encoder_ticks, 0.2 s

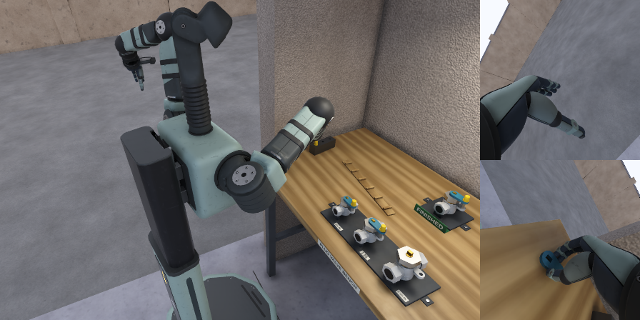R joints 112 -10 30 80 -12 -25 -74, 453 116 13, 2 -1 -100, -17 99 -1, 22, tips 12 22 105, 20 58 106, 6 56 105, -8 34 53. L joints 167 10 -115 111 -43 -23 -7, 74 630 319, 0 3 -100, -31 -95 -2, 81, tips 13 10 103, 18 -89 104, 3 -89 105, -11 -90 102. Torso joints 719. Base. Camera -238 -703 810, 41 70 -58, 84 -54 -7
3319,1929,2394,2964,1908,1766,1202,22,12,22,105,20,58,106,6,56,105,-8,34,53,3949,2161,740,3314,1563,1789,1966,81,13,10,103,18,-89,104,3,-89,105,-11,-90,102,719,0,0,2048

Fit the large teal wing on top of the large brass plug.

3331,1930,2396,2972,1911,1764,1207,8,14,36,101,19,48,103,5,50,103,-8,34,51,3950,2162,740,3314,1563,1789,1966,81,13,10,103,18,-89,104,3,-89,105,-11,-90,102,719,0,0,2048
